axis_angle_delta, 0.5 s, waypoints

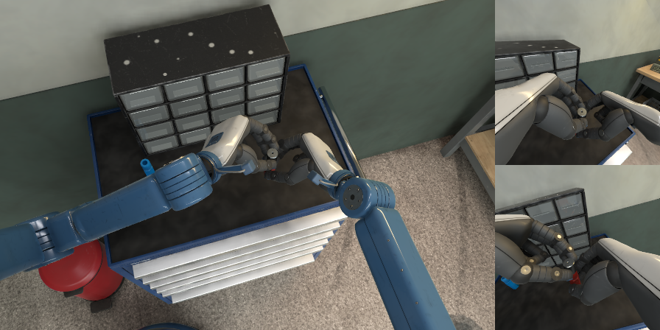R 710 162 1081, -46 55 -70, 80 60 -4, 16, tips 20 45 176, 34 82 178, 9 85 178, -14 61 79, -31 60 72. L 701 170 1141, 49 -39 -78, -65 -76 -3, 17, tips 24 -46 176, 35 -85 178, 10 -84 177, -14 -60 80, -31 -60 72. Camera 380 -92 1968, 29 30 -91, 72 -69 0

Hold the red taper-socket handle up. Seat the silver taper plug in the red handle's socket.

right position: 0.1 -0.1 0.3; rotation: 0.67 0.64 0.37 0.3; gripper: 0.2; thumb: 0.6 3.9 -1.6; index: -0.4 -2.1 -0.8; middle: -0.1 -1.9 -0.8; ring: 0.0 0.0 0.0; little: 0.1 0.0 0.0
left position: 0.1 -0.1 0.7; rotation: 0.51 0.81 -0.29 0.4; gripper: 0.2; thumb: 0.1 -3.7 -1.5; index: -0.5 2.2 -0.9; middle: -0.2 1.7 -0.8; ring: 0.0 0.0 0.0; little: 0.1 0.0 0.0
